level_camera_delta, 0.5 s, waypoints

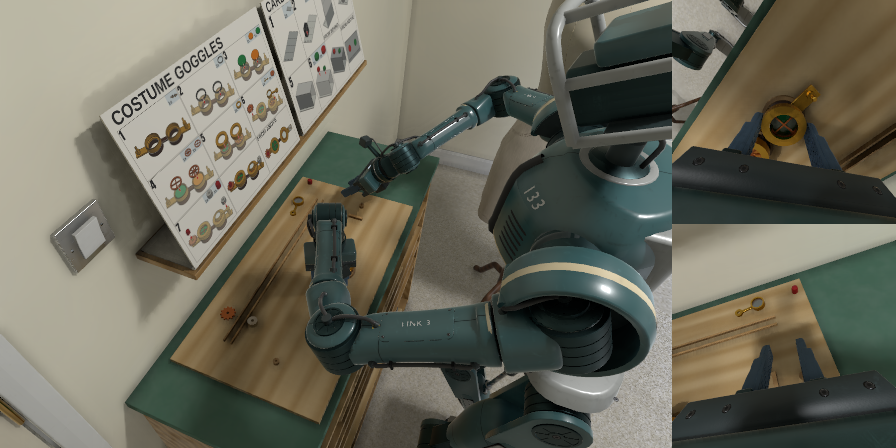R 37 825 951, -61 73 32, 46 0 89, 34. L -14 859 656, 0 100 -1, -99 0 -11, 58. Base. Camera 911, 0 71 70, 100 0 0

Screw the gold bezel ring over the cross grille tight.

R500500500 L501500500501626500498 B500500500
